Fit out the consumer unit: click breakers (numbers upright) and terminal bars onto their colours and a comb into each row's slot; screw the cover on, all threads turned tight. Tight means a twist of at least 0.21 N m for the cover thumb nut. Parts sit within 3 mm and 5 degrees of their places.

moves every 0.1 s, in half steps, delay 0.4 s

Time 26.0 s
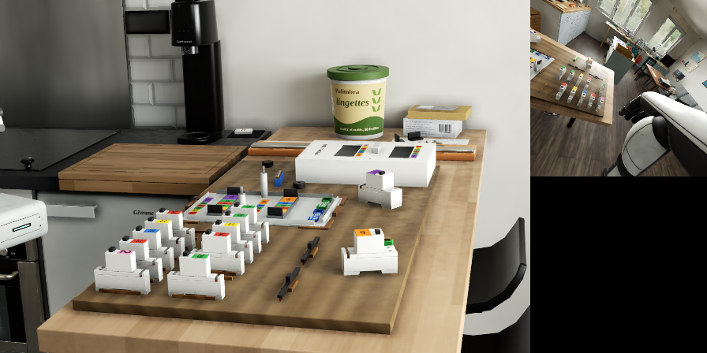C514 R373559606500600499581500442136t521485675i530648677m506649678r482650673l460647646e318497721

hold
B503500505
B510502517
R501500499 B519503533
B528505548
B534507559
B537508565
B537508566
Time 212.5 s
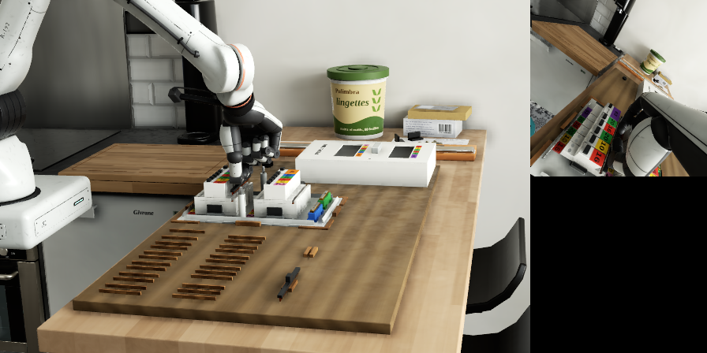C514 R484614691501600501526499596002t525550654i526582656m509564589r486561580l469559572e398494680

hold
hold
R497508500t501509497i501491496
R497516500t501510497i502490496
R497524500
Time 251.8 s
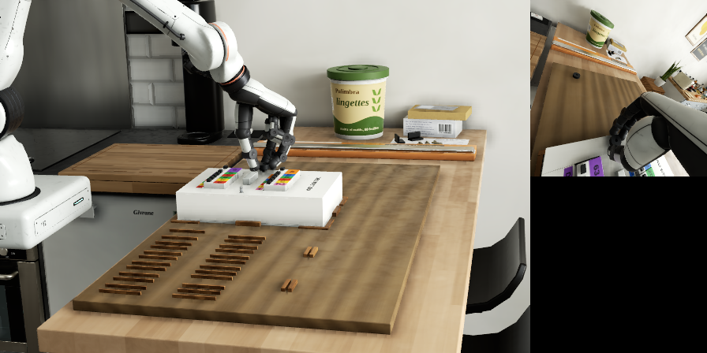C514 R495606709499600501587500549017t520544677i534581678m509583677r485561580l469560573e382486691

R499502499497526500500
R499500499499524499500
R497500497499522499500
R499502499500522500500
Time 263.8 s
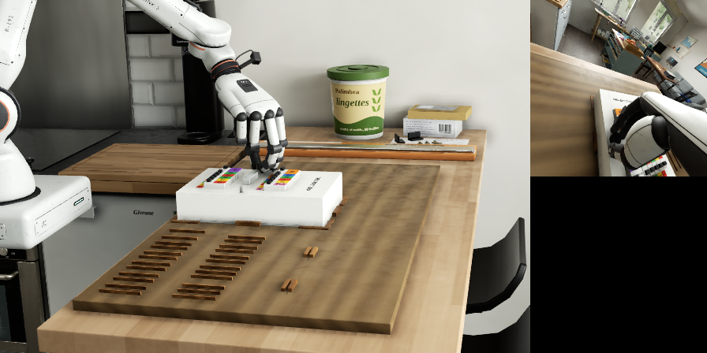C514 R494607709501600501557500418017t520548676i534587678m508586677r486560579l469560572e386488702

R499496499501580501500
R500496497501584501500
R500498497501590501500
R499498496501598501500
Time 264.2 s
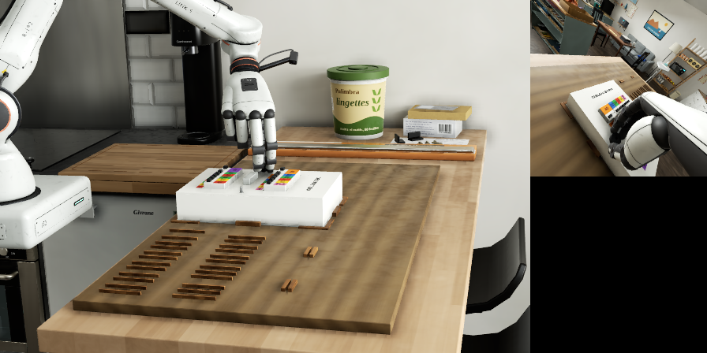C514 R494607709501600500501500400017t521548676i534587677m508586677r486561580l469560572e400496709

R499496496501606501500
R499498496503610500500
R499498496503610500500
R497496494503606500500
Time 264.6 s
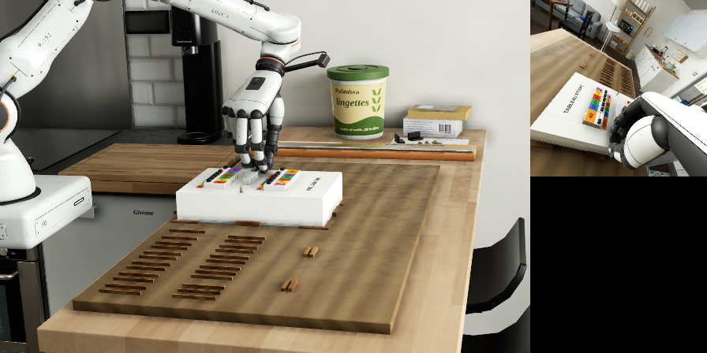C514 R495607709501600499439500421017t521548676i534587678m508586677r486561580l469560572e415507711

R497496494504598499500
R496496496504586499500
R496496496504572499500t502509498i499495499m500497499
R497496497506546497500t501503500i500499500m500499500
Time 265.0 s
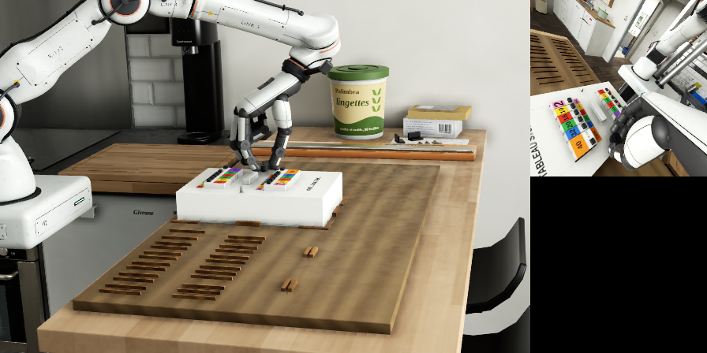C514 R495607709500600498400500491017t521548676i534587678m508586677r486561580l469560572e427519705

R497496497506520497500t500499500i500501500m500501500
Rt501499500i500501500m500501500
Rt501498500i500502500m500502500
Rt501498500i500503500m500502500
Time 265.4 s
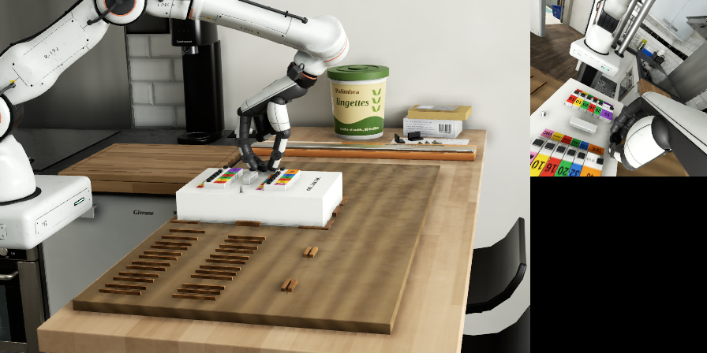C514 R495607709499600498414500551018t520548676i534587678m508586677r486561580l469560572e427517695

Rt500493500i500507500m500507500r500499502l500499502
R497498500500496500500t500493500m501507500l501497504
R497496500500474500500i500503500m501505500r500497509l501497508
R497496500500446500500t501497500r500498506l500499505
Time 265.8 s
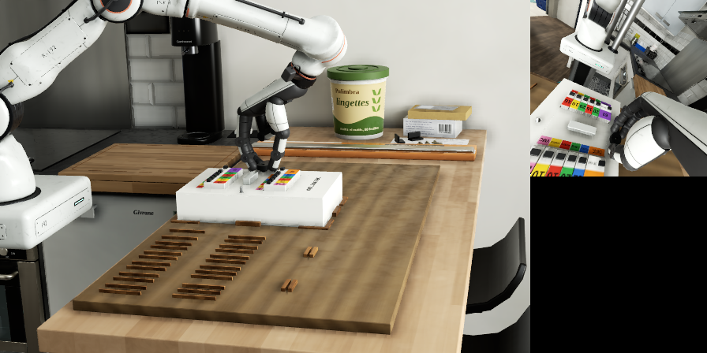C514 R495606709500600499415500553023t521545676i534590678m508589678r486561580l469560572e427517694

R496498501500422500500l500499503
R497500503500408500500r500500503l501500502
R497500503499402501500l501500502
R496498501497394503500r500500503l501500502
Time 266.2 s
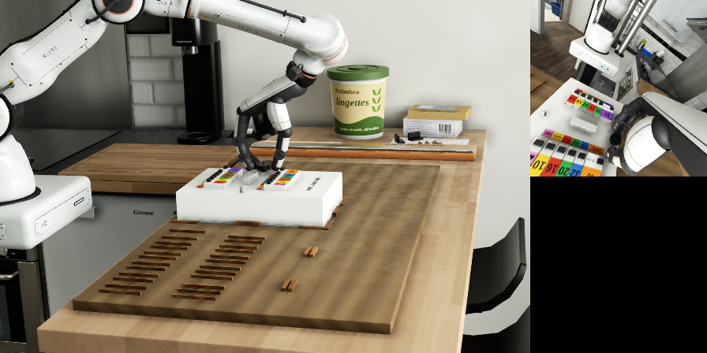C514 R495606708500600500406500535035t521539676i534595678m509595678r486558587l469556579e428518696

R496498501497390503500r500500503l500500502
R496496501497390500500r500500503l500500502
R494496500497392500500l500500502
R494496500497392500500r500499502
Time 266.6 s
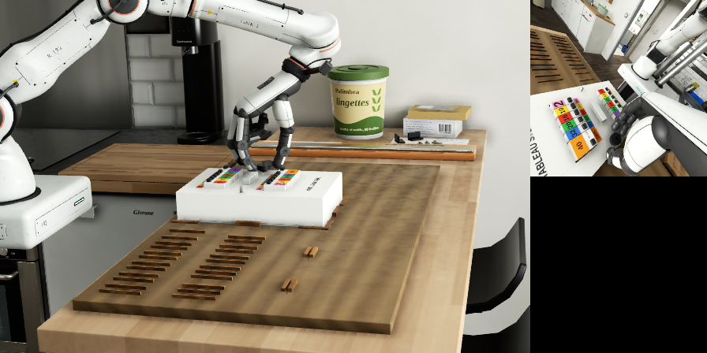C514 R495607709501600501404501472036t521538676i534595678m509595678r486558590l469556581e427518704

R494496500499396501500l501499501
R494496500500402500500
R494496500500408497500
R494498500500410497500
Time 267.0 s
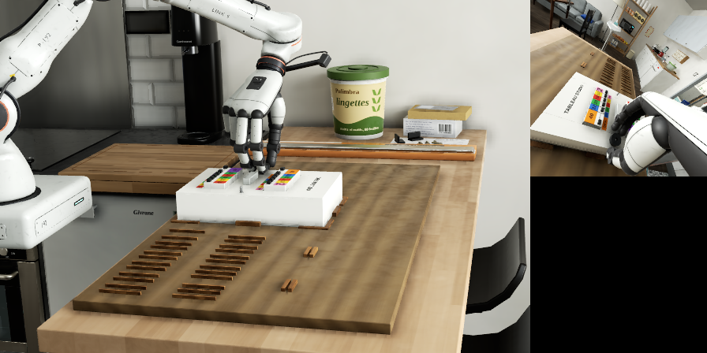C514 R495607709500600501456501410036t521538676i534595678m509595678r486558593l469556584e415507711

R496496498500408500500
R496496498500406500500
R494498497501410499500
R494498497503416497500
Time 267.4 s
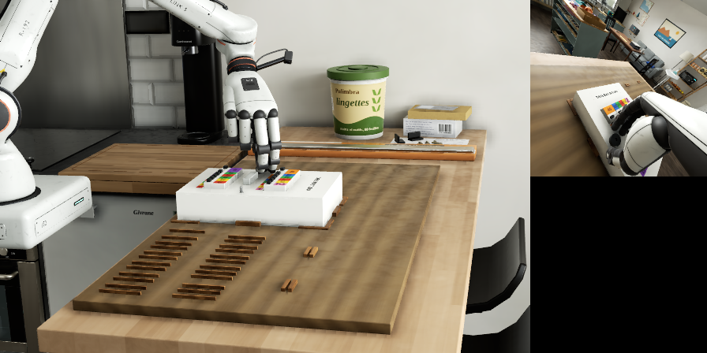C514 R494607709500600500529500404036t521538676i534595678m509595678r486557594l470555584e397494708

R496496498503426497500
R496498498501438499500m500502501
R497500497501452499500
R500496497503464497500
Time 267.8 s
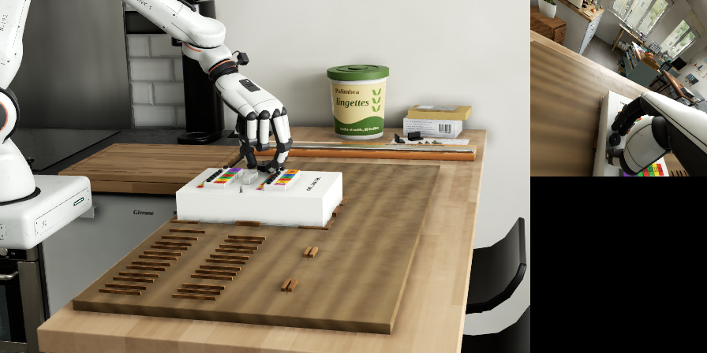C514 R494607708499600499583501445035t521538676i534595678m509594677r486557594l470555584e382487700

R499496496504470499500
R499498496503474500500
R500498497501476499500
R499498499501478499500
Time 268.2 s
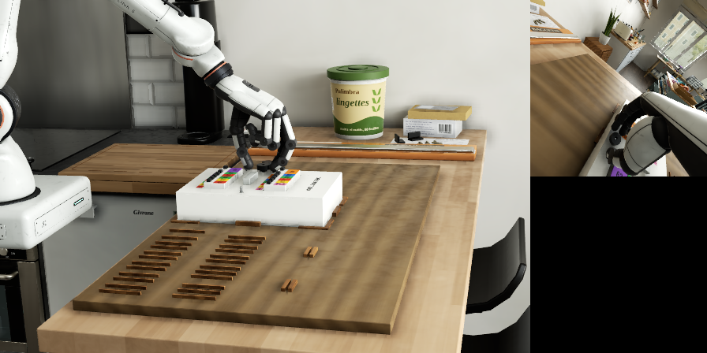C514 R494607708499600499599501486036t521538676i534595678m509595678r486557594l470555584e376485695

R497498497500478500500
R497500497500476500500
R499500499500474500500
R499498499500472500500
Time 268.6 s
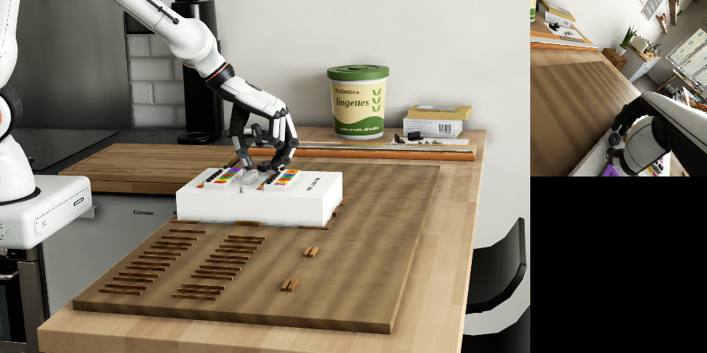C514 R494606708500600500600500508036t521538676i534595678m509595678r486557594l470555584e376485694

R499498499503470500500
R499498499503464500500
R499498499501458501500
R500498497500454500500
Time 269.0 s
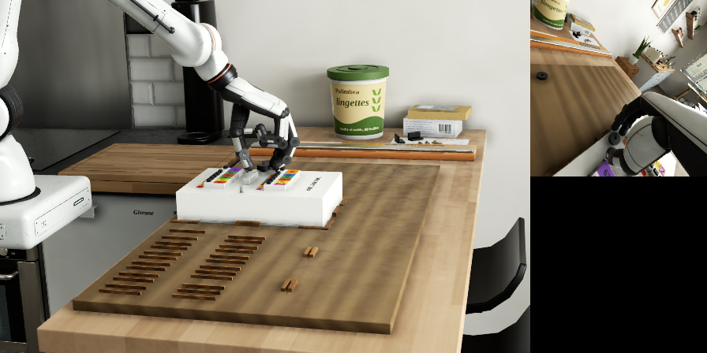C514 R494606708500600499597501525036t521538676i534595678m509595678r486557594l470555584e377485693

R500498497503442500500
R500498497501428501500
R500500497501420501500
R499502499501412501500
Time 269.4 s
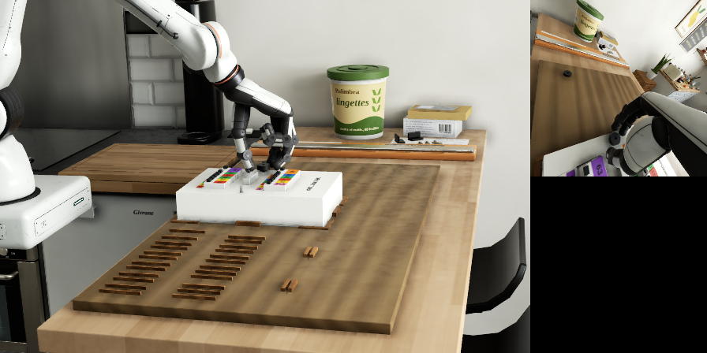C514 R494606708500600500586501552036t521538676i534595678m509595678r486557594l470555584e381486691

R499502499500404503500
R499500499501398504500
R499502499500398506500t500502500i500498500m500498500
R497504497498410504500t500505500i500495500m500495500
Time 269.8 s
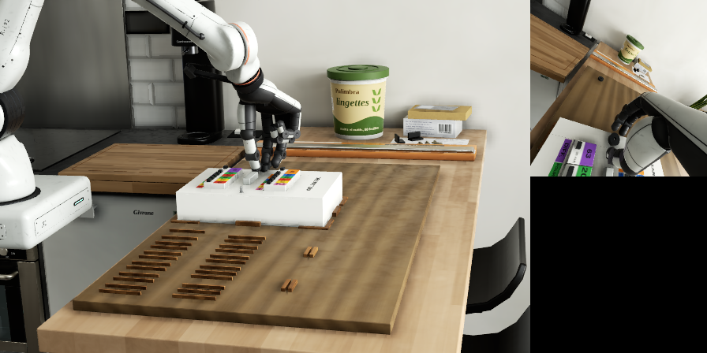C514 R495606708501600500545500589036t521538676i534595678m509595678r486557594l470555584e393491688

R497504497498426504500m500495500
R496502498498456504500t500504500i500495500m500495500
Rt500503500i500495500m500495500
R497500497t500503500i500495500m500495500
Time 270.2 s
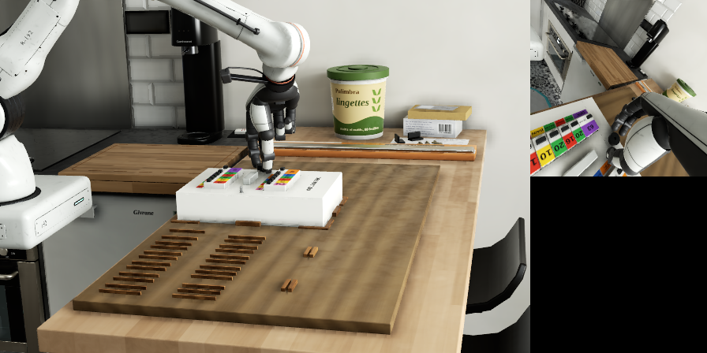C514 R496606708502600500471500596034t521539676i534594678m509595678r486557594l470555584e412502687

Rt500504500i499500500m500495500
R497500497499504501500t500504500m500500499
R497498497499528501500t500503499i499496499m500497499r500500499
R497498497500558500500t501508497i499492498m500495497r500500496l500501497
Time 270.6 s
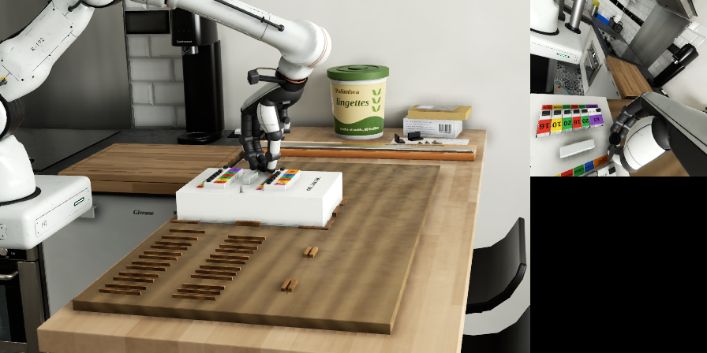C514 R495606708501600500447500585023t522544676i534588678m509588678r486557594l470555584e420509689

R496498496500582497500t501513496i499490498m500491497l501501496
R496496496500598497500t502513496r500500496
R496496496500602497500r500500496l501501496
R496496496499602496500r500500496
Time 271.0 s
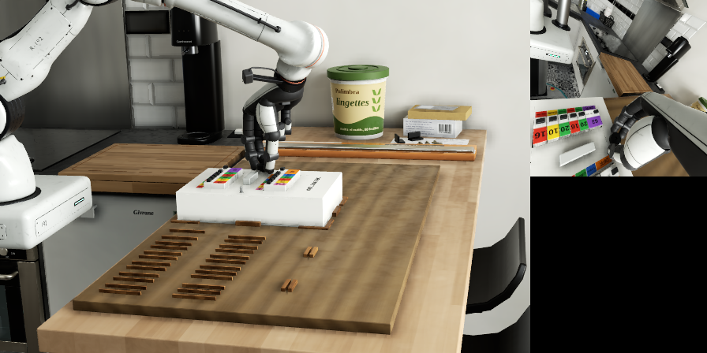C514 R495607708499600499460500592020t521546676i534587678m509587678r486557594l470555584e419508688

R494496497499596496500r500500496l501501497
R494496497499588496500m499494498r500501496l500501497
R494496497499578496500
R494496497497566494500r499501496l500501497
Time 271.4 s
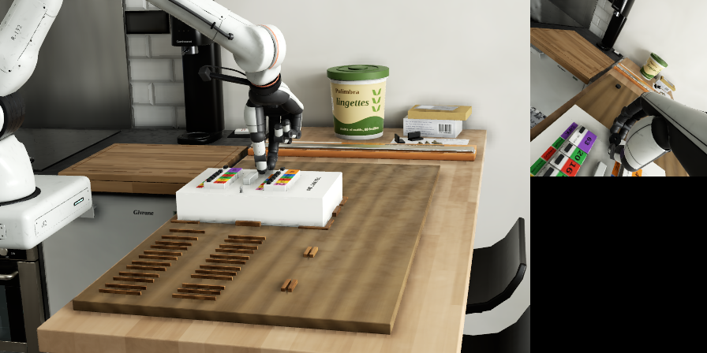C514 R495607708498600500539501592018t521546676i534585678m509585678r486557587l470557578e399493687

R496496498496556496500
R496496498497546497500t503512497i498492497r499501497l500501497
R496496498499538499500
R496496498499532499500r500502499
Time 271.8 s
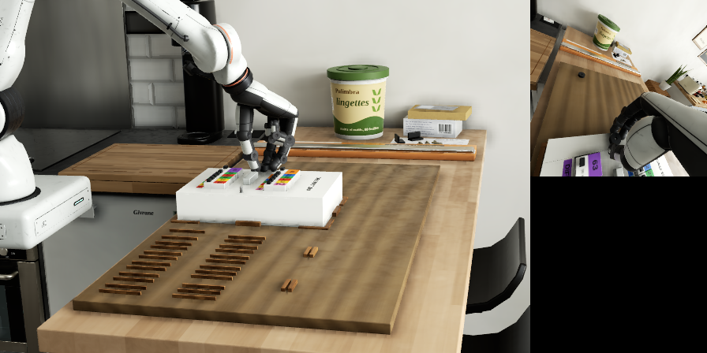C514 R495607708498600501581501558017t521547676i534586678m508585678r486557584l470558575e387488690

R496496498499528499500
R497496500499526499500r500502499
R497496500497524500500
R499496499497522500500
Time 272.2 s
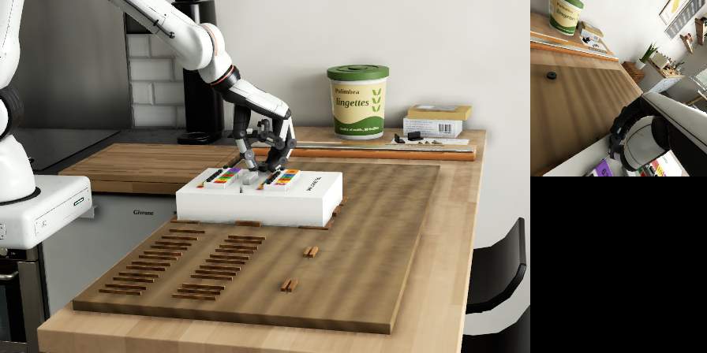C514 R494607708499600501596501528017t521547676i534586678m508585678r486558580l469559573e379486692

R499496499500524500500
R496496498500524500500
R497496500500524500500
R497496500500528500500
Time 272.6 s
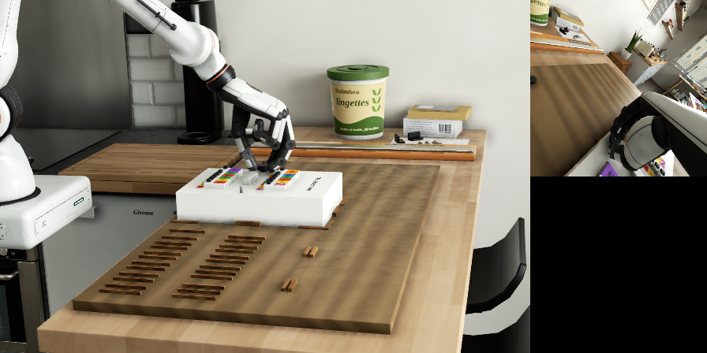C514 R494607708500600500600500509017t521547676i534586678m508585678r486560580l469559572e377485693

R497496500500532500500
R497496500497536500500
R497496500497544500500
R497496500500552500500
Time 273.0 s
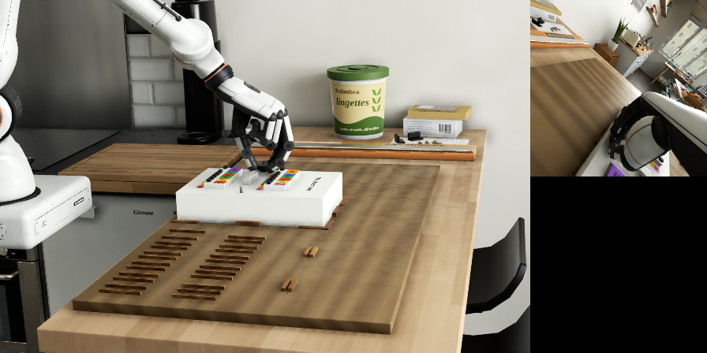C514 R494607708500600501600500490017t521547676i534586678m508585678r486560580l469559572e376485694

R497496500500568500500
R499498501499582501500
R499496501499586501500
R499496501499582501500
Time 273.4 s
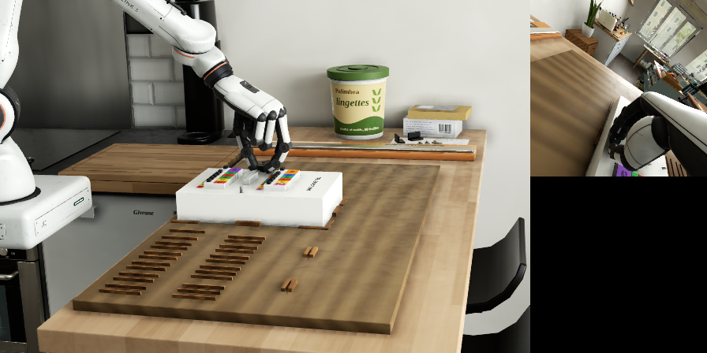C514 R494607708500600501592500461017t521547676i534586678m508585678r486560580l469559572e377485696

R500498500499578501500
R500498500499576501500
R500496500500576503500
R500498500500578503500
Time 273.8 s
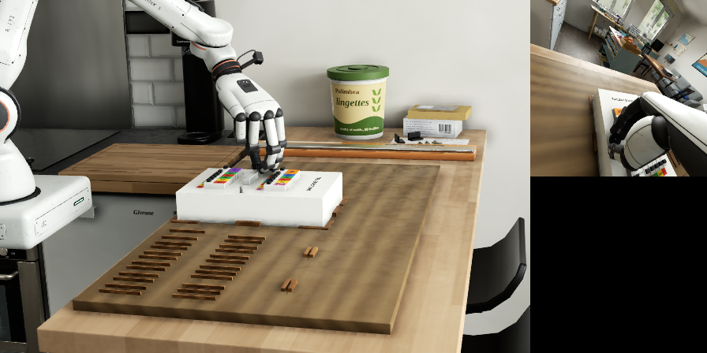C514 R494607708501600501554500416017t521546676i534586678m508585678r486560580l469559572e386489702

R500498500501580501500
R499496499501586501500
R500498497501592501500t505513497r499501499
R500498497501600501500
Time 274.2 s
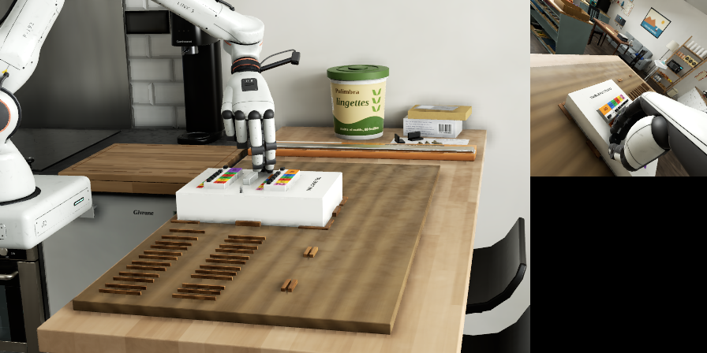C514 R494607709501600500498500400017t520546676i534585678m508585678r486560580l469559572e401496709

R500498497503606500500
R500498497503612500500
R500498497503610500500
R499498496504604499500
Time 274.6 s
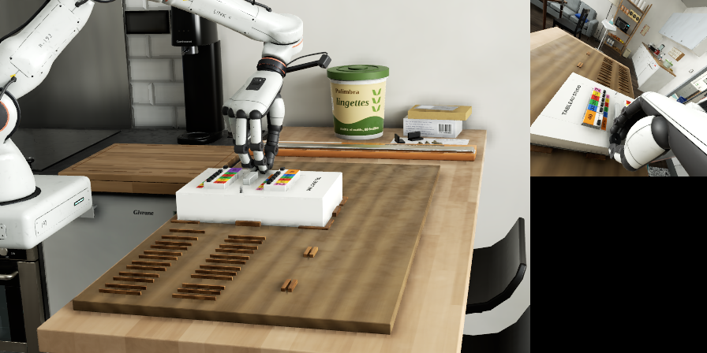C514 R495607709501600499436500423017t520546676i534585678m508585678r486560579l469559572e416508711

R499498496504596499500
R499496496504586499500
R499496496504568499500t503508498i499495499m500497499
R499496496506538497500t500501500i500499500m500499500
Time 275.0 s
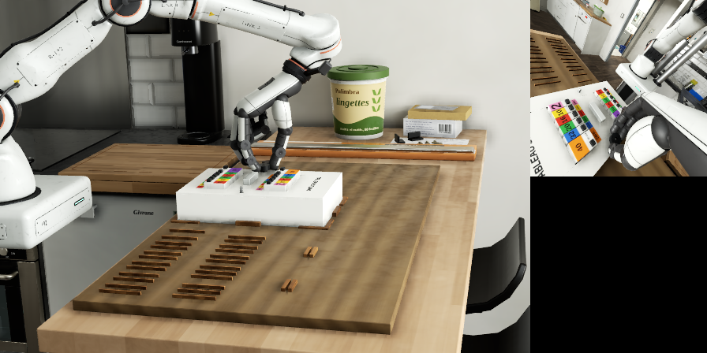C514 R495607709500600498400500495017t520547676i534586678m508585678r485561579l469559572e428520704

R497496497506516497500t500499500i500501500m500501500l500500501
Rt500498500i500501500m500501500l500500501
Rt500498500i500502500m500502500l501500500
Rt500497500i500502500l501500500
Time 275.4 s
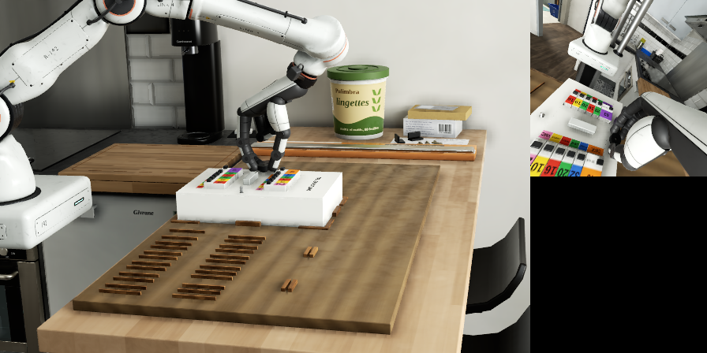C514 R495607709499600498413500549018t520547676i534586678m508586678r485561579l469559572e428518695

Rt501493500i500508499m500508499r500498503l501498503
R499498499500496500500m501509499r500499505l500499505
R497498500500470500500i500505500r501496507l501497508
R496498501500442500500m501502500r500498508
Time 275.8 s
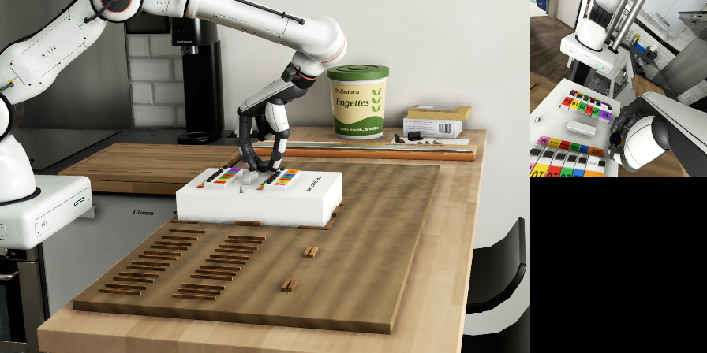C514 R495607709500600500415500553023t520544676i534589679m508588678r485561579l469559572e427517694

R497498503500422500500r500500506l500500504
R497498503499410501500r500500506l501500502
R496498504499402501500m500499500r500500503l501500502
R494498503499394501500r500500503l501500502
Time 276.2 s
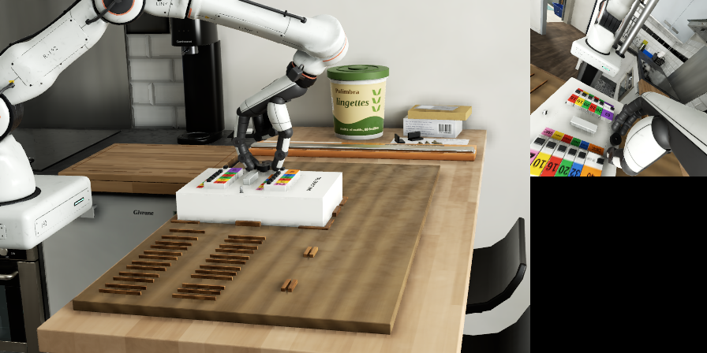C514 R495606708500600500408500539037t521538676i534595678m509597677r486558586l469556579e428518695

R494498500499388501500r500500502l500500502
R496498501497390500500
R496496501497392500500l501499501
R494496500497392500500
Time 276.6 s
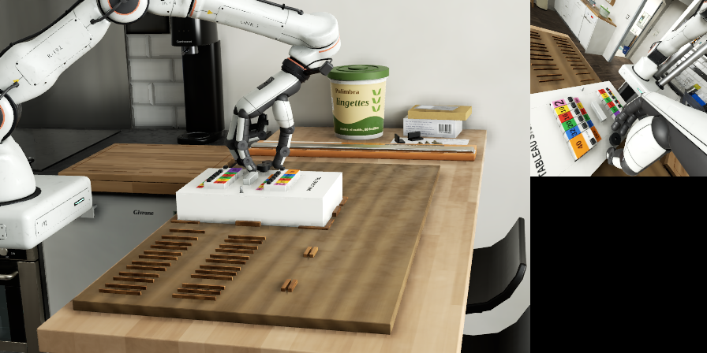C514 R495607709501600501405501470036t521538676i534595678m509596677r486557592l470556582e427518704

R494496500497396500500
R494496500499404499500
R494496500500406500500
R494496500500410500500
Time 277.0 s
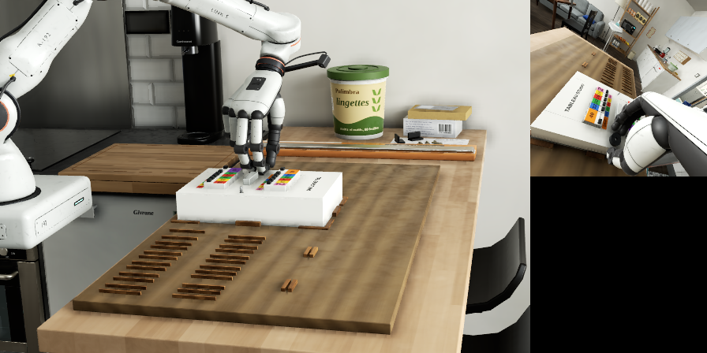C514 R495607709500600501458501409036t521538676i534595678m509595677r486557594l470556584e415507711

R496496498501410499500
R496496498501406499500
R494496497501410499500
R494498497501416499500
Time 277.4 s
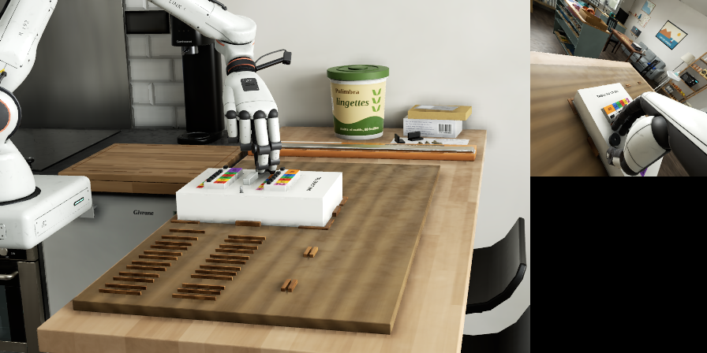C514 R494607708499600500530500405036t521538676i534595678m509595677r486557594l470555584e397494707

R496498498503426497500
R497498500503440497500m500502501
R497500497501454499500
R499496496501464499500
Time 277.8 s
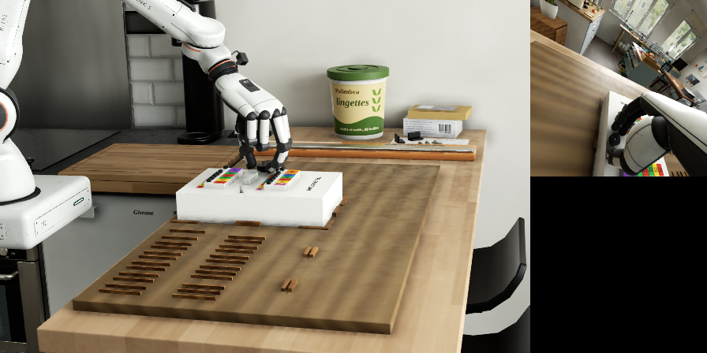C514 R494607708498600499584501446036t521538676i534595678m509594677r486557594l470555584e382487700

R499498496504470499500
R500498497504474499500
R500498497501478499500
R500498497500478500500
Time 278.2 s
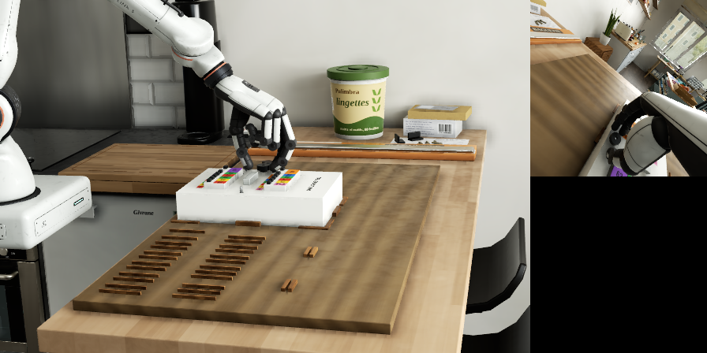C514 R494607708499600499599501486036t521538676i534595678m509595678r486557594l470555584e376485695

R499498499500478500500
R497498497501478499500
R496498498503476500500
R499498499501472501500
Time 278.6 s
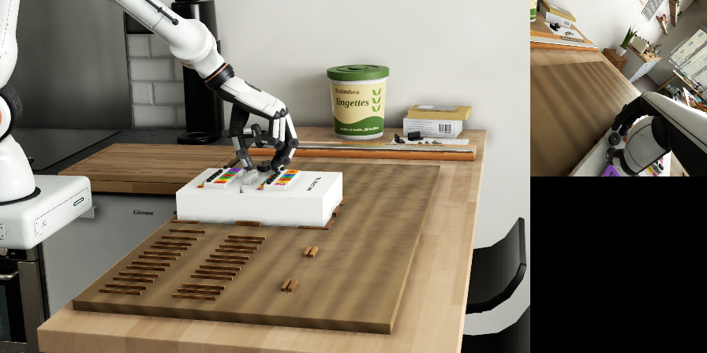C514 R494607708500600500600500509036t521538676i534595678m509595678r486557594l470555584e376485694

R500498500500470500500
R499498499500464500500
R497498497501458501500
R500498497503452500500
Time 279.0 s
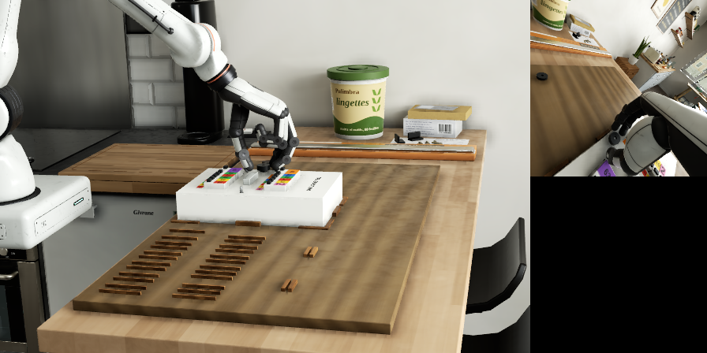C514 R494606708499600500596501527036t521538676i534595678m509595678r486557594l470555584e378485692

R500500497503440500500
R499500499501430501500
R500500497501422501500
R500500497501410501500
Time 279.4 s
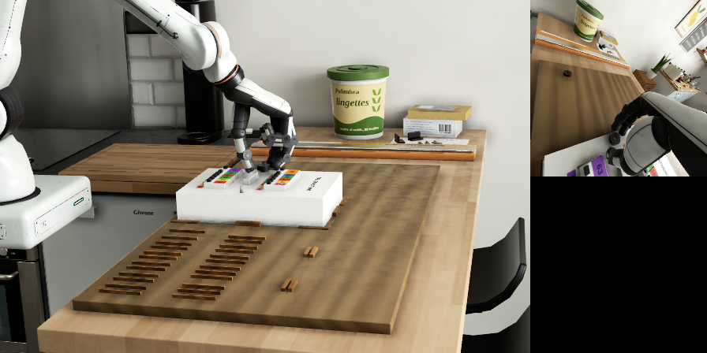C514 R494606708500600500586501552036t521538676i534595678m509595678r486557594l470555584e381486691

R499502499500404503500
R499502499500400503500
R499502499501398504500t500502500i500497500m500498500
R497502497500410506500t500504500i500494500m500495500
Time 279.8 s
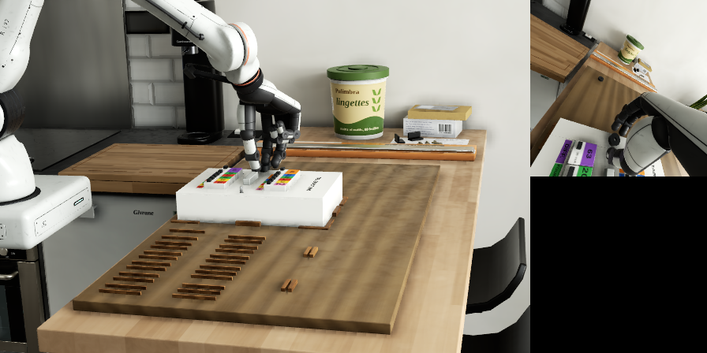C514 R495606708501600500545500589036t521538676i534595678m509595678r486557594l470555584e393491688

R497504497497428506500t500504500
R496502498498458504500t500504500i500494500m500495500
R496502498498484504500t500504500i500494500m500495500
R497500497i500494500m500495500
